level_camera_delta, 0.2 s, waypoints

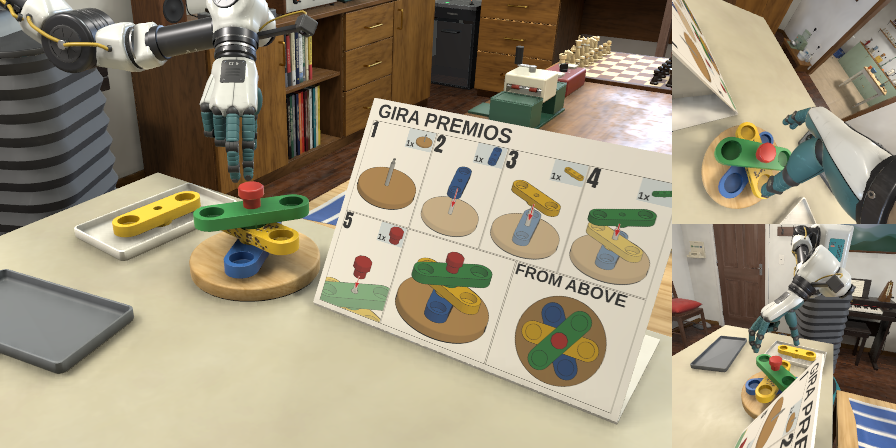R -130 362 948, 0 100 0, -1 0 -100, 96, tips 15 -11 123, 24 103 125, 6 105 125, -10 40 67, -21 39 60. Base. Camera 544, 0 44 90, 100 0 0

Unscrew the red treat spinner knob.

R504539499500500500463t500522501i500477501m500479500r500500500l500500500 B500500500
